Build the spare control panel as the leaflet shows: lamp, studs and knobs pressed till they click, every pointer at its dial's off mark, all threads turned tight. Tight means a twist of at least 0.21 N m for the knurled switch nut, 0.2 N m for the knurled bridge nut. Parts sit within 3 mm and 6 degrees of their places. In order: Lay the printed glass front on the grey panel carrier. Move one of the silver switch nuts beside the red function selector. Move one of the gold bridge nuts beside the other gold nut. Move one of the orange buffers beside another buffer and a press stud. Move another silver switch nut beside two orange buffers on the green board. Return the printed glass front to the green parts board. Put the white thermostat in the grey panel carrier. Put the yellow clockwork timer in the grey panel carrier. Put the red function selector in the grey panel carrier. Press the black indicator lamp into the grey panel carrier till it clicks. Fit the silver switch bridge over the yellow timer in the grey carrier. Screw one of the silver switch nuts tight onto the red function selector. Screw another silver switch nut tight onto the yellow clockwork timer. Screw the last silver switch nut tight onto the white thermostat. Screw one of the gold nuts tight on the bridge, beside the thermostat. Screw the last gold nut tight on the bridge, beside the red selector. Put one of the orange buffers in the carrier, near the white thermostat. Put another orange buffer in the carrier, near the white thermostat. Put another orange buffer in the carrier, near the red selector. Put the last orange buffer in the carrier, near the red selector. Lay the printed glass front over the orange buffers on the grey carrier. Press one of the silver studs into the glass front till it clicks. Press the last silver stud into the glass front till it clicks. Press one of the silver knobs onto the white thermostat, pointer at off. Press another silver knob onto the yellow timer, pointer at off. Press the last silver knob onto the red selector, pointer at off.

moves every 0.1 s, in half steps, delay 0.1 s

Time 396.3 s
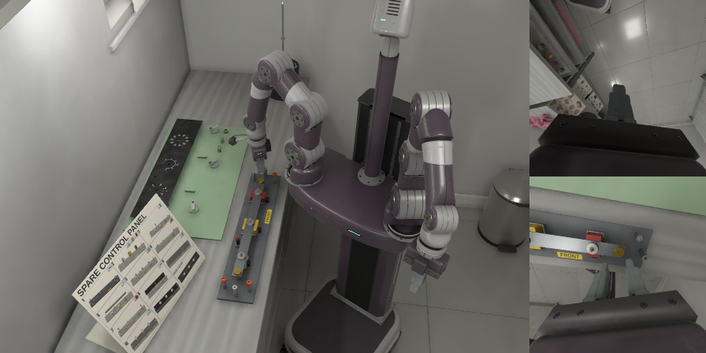C544 R483839613505600503468499595030e501718593 L588795447487598484578500437000e596701515

R460460451499404496500e498472460
R461460449500406496500e505476457
R462460446501404497500e508472459 Le501498497
R467460442502404499500e512470463 Le500502500
R469462441502404499500
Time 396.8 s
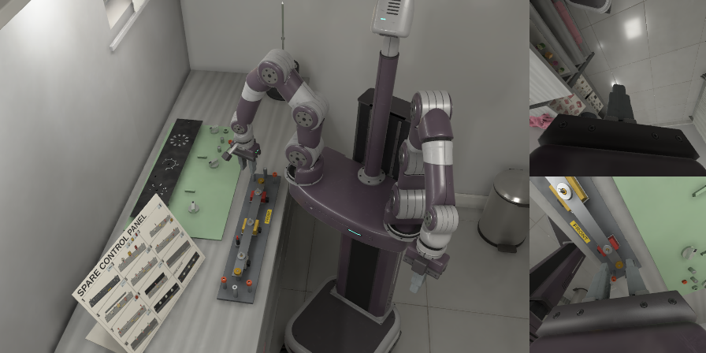C544 R473828600503599510407499537030e503710582 L588795447487598484578500437000e596701515

R473462442501404497500
R477460440501404497500
R480460437500404500500
R481460439501404502500
R485460439501404502500
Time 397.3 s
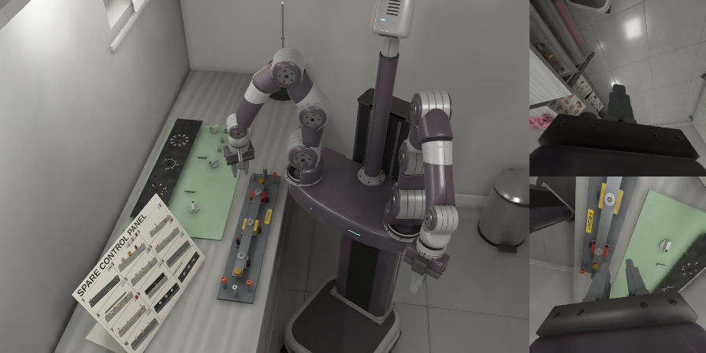C544 R467818584494599512411500454030e513706574 L588795447487598484578500437000e596701515

R488460440501406502500
R492460441500406500500
R491460443501404502500
R492460445499404503500
R490460446499404503500
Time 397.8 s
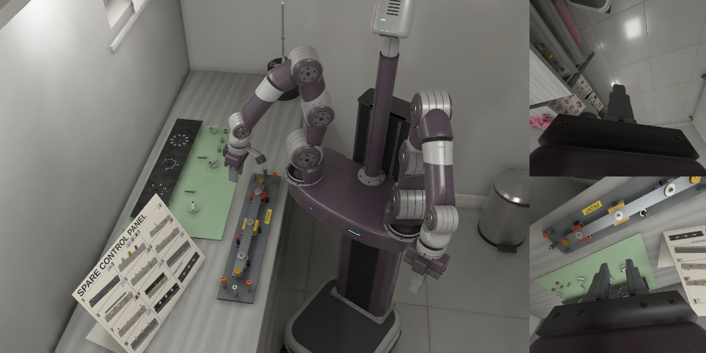C544 R465807569484599504476500403030e524704574 L588795447487598484578500437000e596701515

R488460447499404503500
R486460446497404503500
R480460443496404501500
R479462446496406501500
R478466455496422501500
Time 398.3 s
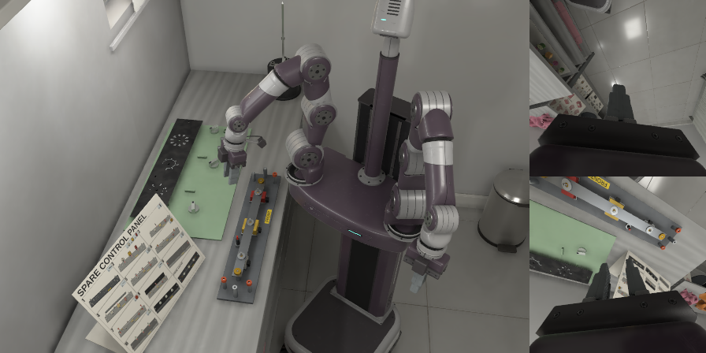C544 R461797555484598489558500418030e527703574 L588795447487598484578500437000e596701515

R483474466496442501500
R491486482498468501500
R498496494498488501500
hold
hold
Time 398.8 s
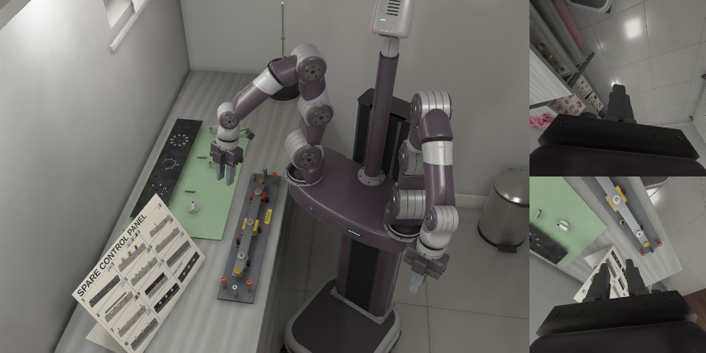C544 R459794551487598484578500437030e524703574 L588795447487598484578500437000e596701515

hold
hold
hold
R501500502
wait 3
B498500497
B493499487
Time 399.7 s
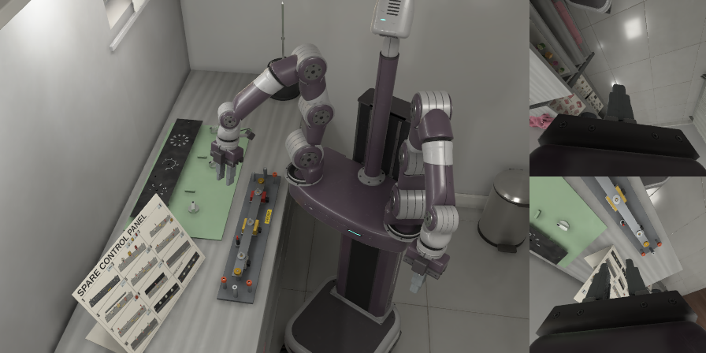C544 R459794551487598484578500437030e525703574 L588795447487598484578500437000e596701515

B487499472
B480499457
B473499444
B468498435
B465498428
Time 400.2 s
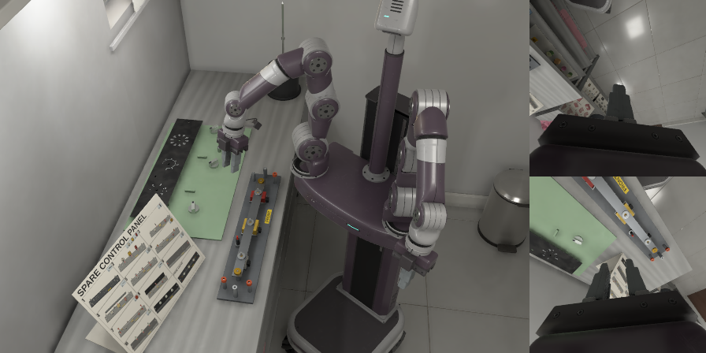C544 R465794574485598486568500427030e535703590 L578795453485598486568500427000e596701520

B463499424
B463499424
B465499428
B468499434
B472499443
